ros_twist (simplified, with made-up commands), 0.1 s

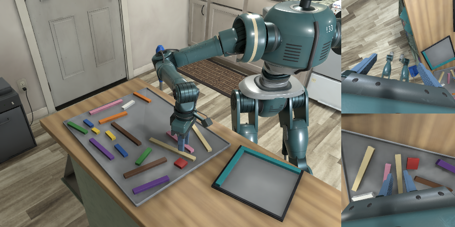R 322 -500 915, 1 -1 -100, 84 -54 1, 29. L 497 79 1182, 0 0 -100, 0 -100 0, 110. Base. Camera 1068 -653 1602, -80 12 -59, 14 99 0

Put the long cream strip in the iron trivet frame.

right_twist: {linear: {x: -0.018, y: -0.047, z: -0.017}, angular: {x: 0.01, y: -0.01, z: -0.38}}
right_gripper: {position: 0.029}
left_twist: {linear: {x: 0.000, y: 0.000, z: 0.000}, angular: {x: 0.00, y: 0.00, z: 0.00}}
left_gripper: {position: 0.110}
cmd_vel: {linear: {x: 0.000, y: 0.000}, angular: {z: 0.00}}
